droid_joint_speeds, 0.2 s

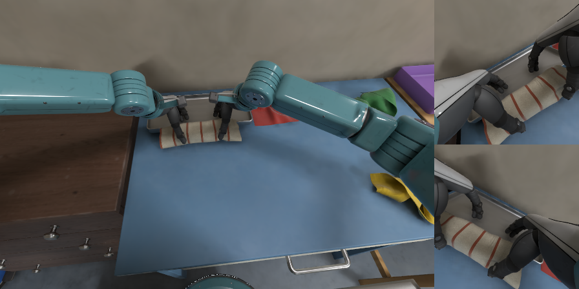R joints 70 27 -68 96 44 -71 70, 574 -54 811, -14 31 -94, 99 -1 -15, 84, tips 15 -3 124, 22 96 125, 4 96 125. L joints 104 27 -114 96 59 -45 92, 571 51 811, -14 -30 -94, -99 2 14, 83, tips 15 3 124, 21 -96 126, 4 -95 126. Torso joints 217. Base. Head -6 54. Camera 179 -7 1261, 58 -6 -81, -10 -99 0

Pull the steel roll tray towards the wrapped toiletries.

[0.00, 0.00, 0.00, 0.00, 0.00, 0.00, 0.00, 0.13, 0.000, 0.000, 0.000, 0.000, 0.000, 0.000, 0.000, 0.000, 0.000, 0.00, 0.00, 0.00, 0.00, 0.00, 0.00, 0.00, 0.13, 0.000, 0.000, 0.000, 0.000, 0.000, 0.000, 0.000, 0.000, 0.000, 0.000, 0.000, 0.000, 0.00, 0.00, 0.00]
